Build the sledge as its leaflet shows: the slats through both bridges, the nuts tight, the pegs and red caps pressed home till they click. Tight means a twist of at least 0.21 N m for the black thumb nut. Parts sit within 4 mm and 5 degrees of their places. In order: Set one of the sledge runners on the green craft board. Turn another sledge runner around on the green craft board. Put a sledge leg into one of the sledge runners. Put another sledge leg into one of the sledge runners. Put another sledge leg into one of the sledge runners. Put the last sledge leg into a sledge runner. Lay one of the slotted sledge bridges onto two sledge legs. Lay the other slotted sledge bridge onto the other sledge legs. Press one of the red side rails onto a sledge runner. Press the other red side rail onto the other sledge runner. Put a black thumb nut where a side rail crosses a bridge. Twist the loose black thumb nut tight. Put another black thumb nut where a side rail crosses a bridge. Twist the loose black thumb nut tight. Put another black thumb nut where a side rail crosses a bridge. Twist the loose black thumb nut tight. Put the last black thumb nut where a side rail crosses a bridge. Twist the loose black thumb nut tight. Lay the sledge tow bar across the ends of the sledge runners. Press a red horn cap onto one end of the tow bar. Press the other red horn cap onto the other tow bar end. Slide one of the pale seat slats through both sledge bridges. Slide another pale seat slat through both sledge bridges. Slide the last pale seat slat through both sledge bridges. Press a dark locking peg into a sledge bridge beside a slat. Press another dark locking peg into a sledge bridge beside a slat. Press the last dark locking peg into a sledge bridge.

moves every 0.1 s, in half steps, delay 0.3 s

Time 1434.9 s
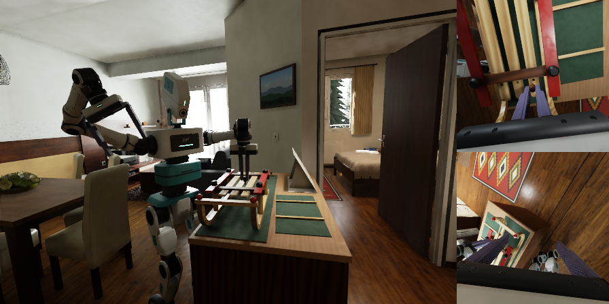C508 R407517440541591505409542492128e332492482 L516570501500600500596500472015e519516575

L504526501
L502522501
L501520503
L499516502
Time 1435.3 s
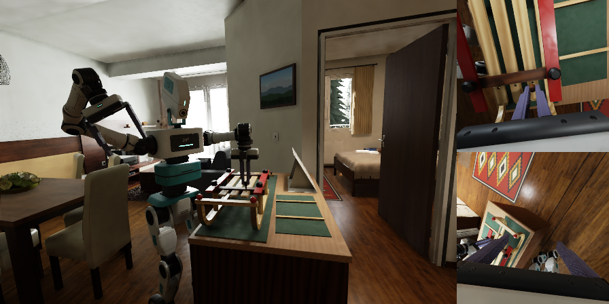C508 R407517440541591505409542492128e332492482 L518576501500600500596500472015e520519576

L500508500
hold
hold
L501502498
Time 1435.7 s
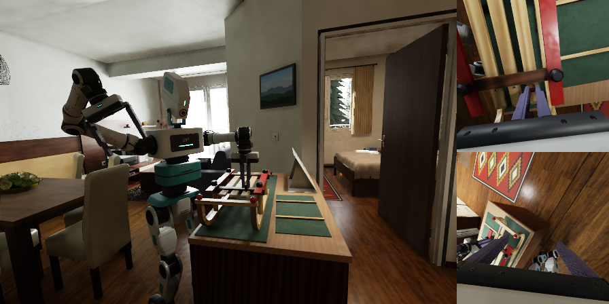C508 R407517440541591505409542492128e332492482 L518580501500600500596500472015e521521576

L501506498
L499508497
L499510497
L499512497
hold
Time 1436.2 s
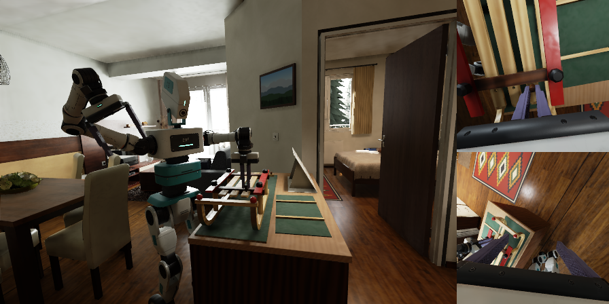C508 R407516440541591505409542492128e332492482 L518580501500600500596500472015e521521576

hold
hold
L499506497
L499512497
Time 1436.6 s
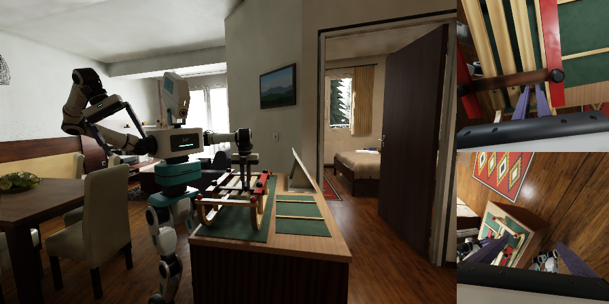C508 R408517440541591505409542492128e332492482 L518582501500600500596500472015e521522576

L499516497
L499520497
hold
L501516498
hold
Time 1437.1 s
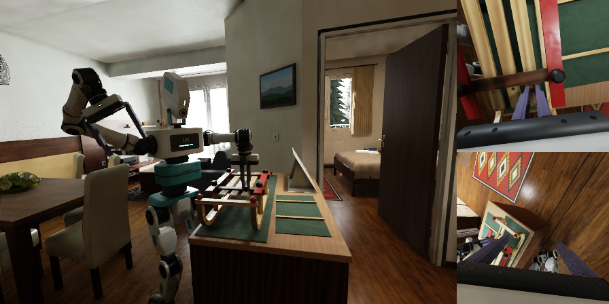C508 R407516440541591505409542492128e332492482 L518583501500600500596500472015e521523576

hold
L501506498
L501500498
L500496500
L500492500
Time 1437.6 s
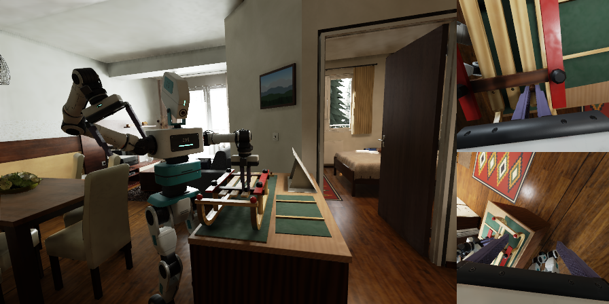C508 R407516440541591505409542492128e332492482 L518584501500600500596500472015e521523576

hold
hold
L500500500
hold
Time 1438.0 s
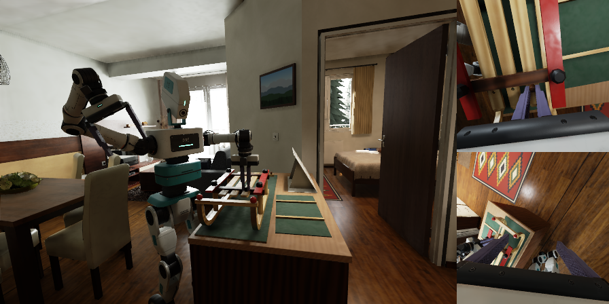C508 R408516440541591505409542492128e332492482 L518583501500600500596500472015e521523576

hold
hold
L500500500500500500513
hold
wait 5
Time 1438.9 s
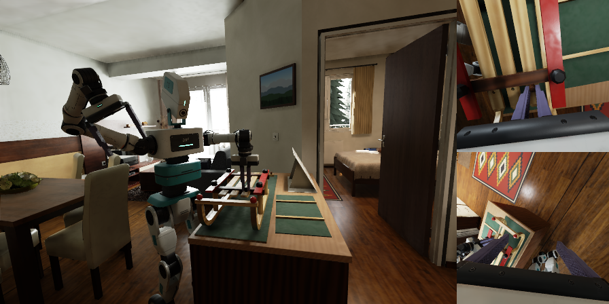C508 R407517440541591505409542492128e332492482 L518583501500600500596500472028e521523576

hold
L500474506
L503452516
L513456540
L519476567502500501503
L526490588
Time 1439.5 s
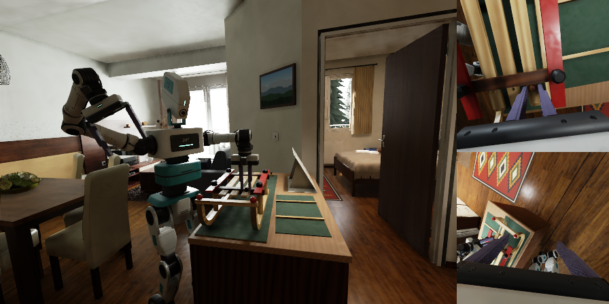C508 R408517440541591505409542492128e332492482 L518579502500600500596500472028e522520578

L529498600504500499504
L529502606
L529502606504500501505
L531502607504498501500
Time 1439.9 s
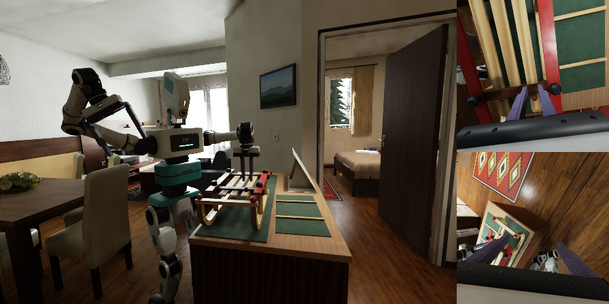C508 R407517440541591505409542492128e332492482 L522574515500600500596500472028e529519589

L531500607
L531500607504500501500
L529502606504500499500
L529502606504500499500
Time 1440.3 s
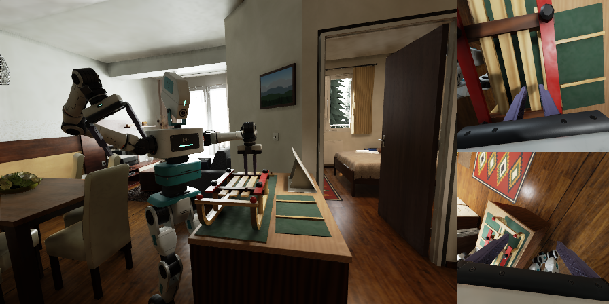C508 R407517440541591505409542492128e332492482 L529575541501600502596500473034e537521617

L531500607
L531500607504500501500
L529502606
L530502604504500499500
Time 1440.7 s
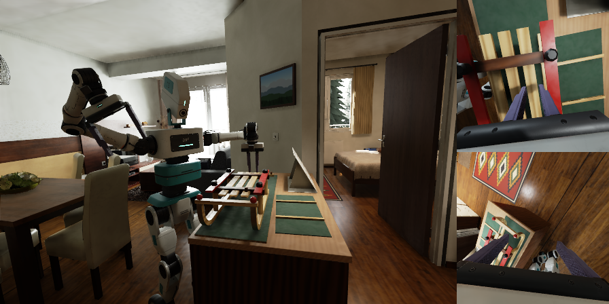C508 R407517440541591505409542492128e332492482 L535575562502600503596499473034e536522633

L530500604504500499500
L532504605
L532510605504498499500
L530516604
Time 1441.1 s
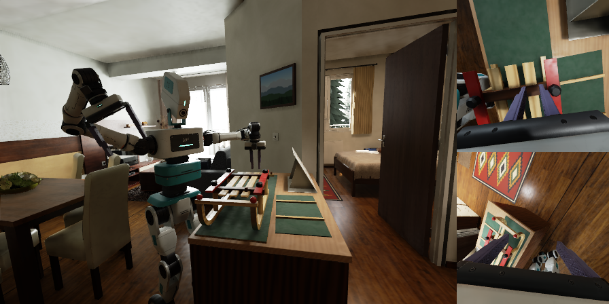C508 R407517440541591505409542492128e332492482 L542575585502600505596500473034e530524655

L528522601
L529526600503500499500
L529528600504500499500
L530528602e451504543
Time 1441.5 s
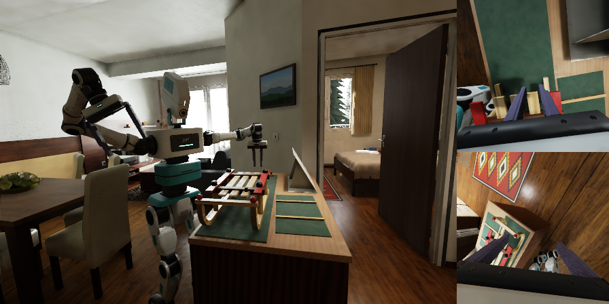C508 R407517440541591505409542492128e332492482 L550578611502600506596500473034e516524676

Re502502501 L530528602503500499500e452506539
L530528602e456502534
L529528600503500499500e459498529
L529528600e468500521
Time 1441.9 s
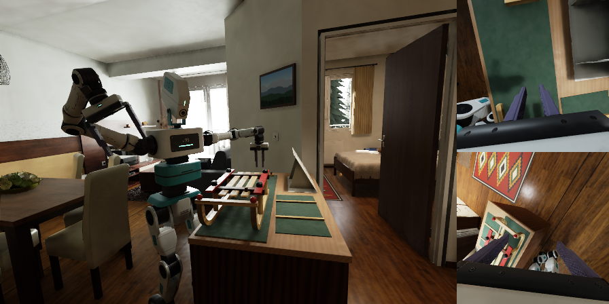C508 R407517440541591505409542492128e332492482 L555583631502600508596501473034e508524684

L529528600503498499500
L530528602503498497500
L530528602505500497500
L528526601
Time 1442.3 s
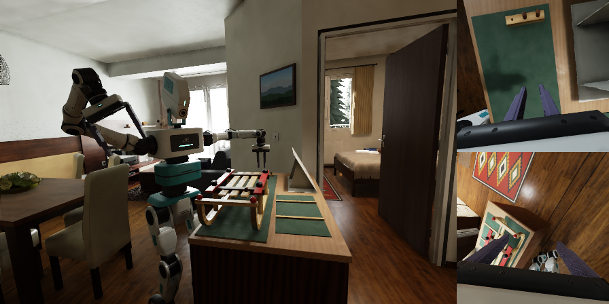C508 R407517440541591505409542492128e332492482 L563590656502600509596500473034e497525691

L529526600e499504502
L531528600503500499500e505508497
L531528600
L531528600503500497500
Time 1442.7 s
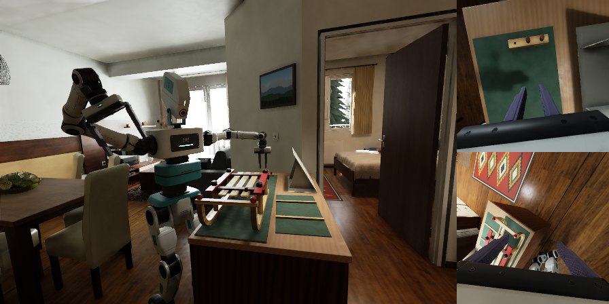C508 R407517440541591505409542492128e332492482 L569596679502599511597501474034e495524692

L529526593
L522518570503500499500
L517512545503500499500
L512508523
